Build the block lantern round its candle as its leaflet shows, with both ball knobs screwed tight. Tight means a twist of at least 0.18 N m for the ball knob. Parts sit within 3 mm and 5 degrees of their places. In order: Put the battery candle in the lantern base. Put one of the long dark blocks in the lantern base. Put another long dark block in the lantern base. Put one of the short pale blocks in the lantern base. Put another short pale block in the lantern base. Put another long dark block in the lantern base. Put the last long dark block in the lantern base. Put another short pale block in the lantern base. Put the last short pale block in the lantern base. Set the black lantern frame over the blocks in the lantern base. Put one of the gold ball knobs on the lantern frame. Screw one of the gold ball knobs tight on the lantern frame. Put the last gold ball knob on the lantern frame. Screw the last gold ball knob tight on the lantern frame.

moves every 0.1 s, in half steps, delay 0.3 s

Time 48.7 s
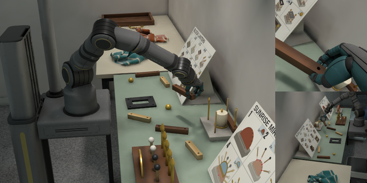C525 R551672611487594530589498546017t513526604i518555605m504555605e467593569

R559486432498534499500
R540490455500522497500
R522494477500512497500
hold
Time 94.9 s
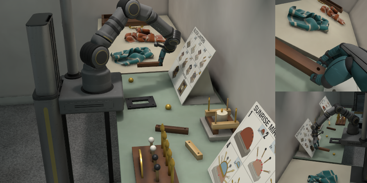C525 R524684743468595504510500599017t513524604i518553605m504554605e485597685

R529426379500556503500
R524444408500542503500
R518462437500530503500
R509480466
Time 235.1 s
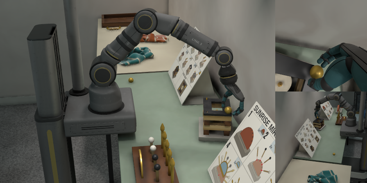C525 R582675584468593515582536456038t513514604i518564605m504564605e504590604

R500498503501454498500
R500500500
hold
hold
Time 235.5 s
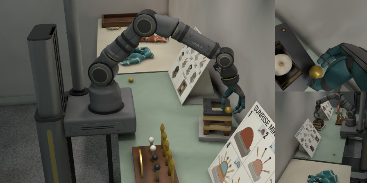C525 R582674585465593496593536506038t513514604i518564605m504564605e503591597

hold
R498502499
Rt500502500i500497500m500497500
R498502499t500508500i500492500m500492500
Rt500511500i500488500m500488500
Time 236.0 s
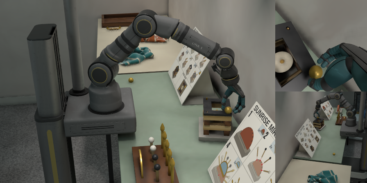C525 R582674585466594495593535511038t513514604i518564605m504564605e503591596

Rt500506500i500494500m500495500
Rt501507498i500495498m500499499
Rt502520493i500488495m500497497
Rt503530488i499481493m500492496
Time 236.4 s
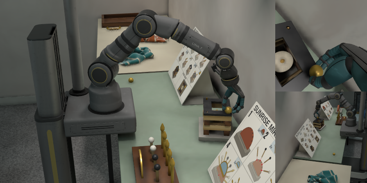C525 R581675585466594495593535511025t513520604i518558606m504557605e503591596

Ri499481493m500493497
R500500500499506502500t503530488i499478492m500492497
R501500498499538502500m500492498
R502502494499576502500t504531487m500490497
R501502493500604500500i499478492
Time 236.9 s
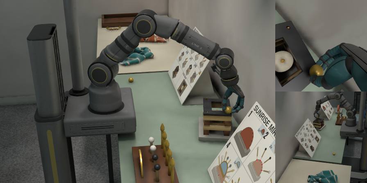C525 R581675584466594495593535511022t512522604i517558605m503555604e503591596

R501502493500614500500
R499502492500618500500
R496502492500618500500
R496502492500620500500
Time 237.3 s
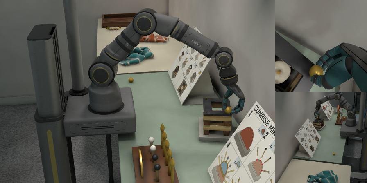C525 R581674584466594510589535471019t510523604i516555605m503554604e503590600

R495502493499612502500t507530487i502481493
R497504495499580502500
R500504497499542502500
hold
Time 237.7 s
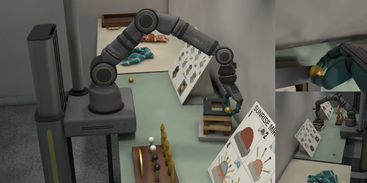C525 R581674584481594530550535421020t510522604i515555605m502554604e505591608

Rt509529488i497483494
hold
Rt508522493i498487496m501494498
Rt503508499i500495499m500498500
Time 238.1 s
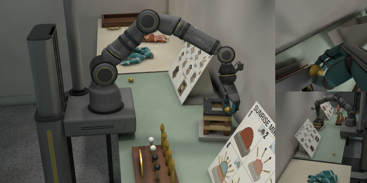C525 R581674584488594533528535410019t508523604i519554605m502554604e506593611

Rt501500500i501500500m500501500
Rt500499500i501501500
R500502500i501502500m500502500
Rt501499500i501503500m500503500
Rt502495499i500507500m500506500
Rt504493500i499511500m501508500
Rt504495500i499512500m501505500
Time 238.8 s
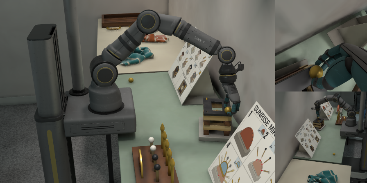C525 R581675583488594533527535410024t507519604i519556605m502556604e507593611

Rt503498501i498512501m501503501
R501500498500498500500i499503501
R502498501500482500500t501501500i499497500
R502498501500460500500t501501500i500495500
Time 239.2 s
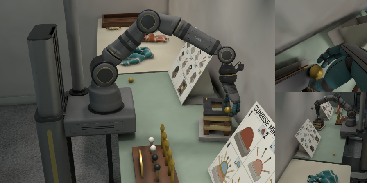C525 R581675584488594533527535410037t510514604i519564605m503563604e507593611

R503498503500428500500
R503498503500404500500
R505498504500390500500
R503500505500386500500
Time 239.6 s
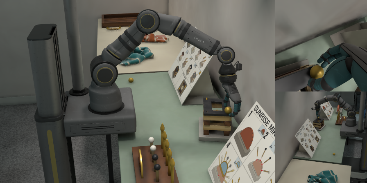C525 R581675584485594532536535413038t512514604i518565605m503564605e506593611

R502500507501384498500
R502498507503386500500
R501498506502402501500
R500498503500424500500
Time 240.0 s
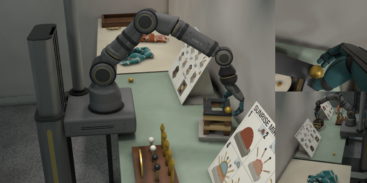C525 R581675584469594518578535449037t512514604i518564605m503564605e504590604

R499500502500454500500
hold
hold
hold
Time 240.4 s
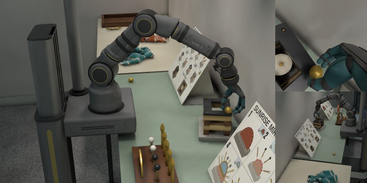C525 R581675585465593496593535506037t512514604i518564605m503564605e503591597

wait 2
Rt500502500i500497500m500497500
Rt500508500i500491500m500491500
R502500501t500512500i500488500m500488500
Rt500503500i500498500m500499500
Rt501511497i500493498m500498499
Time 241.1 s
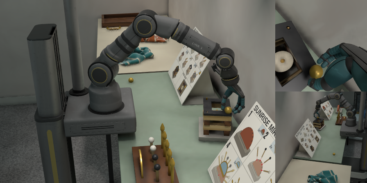C525 R581675585465593494593536511036t512515604i518563605m503564605e503591596

R500502500t503523492i499486495m500495497
R501502498500506500500t503526490i499484494m500493497
R501502496500540500500t503524492i499483495m500493498
R502502494500578500500t503527490i500481493m500492498
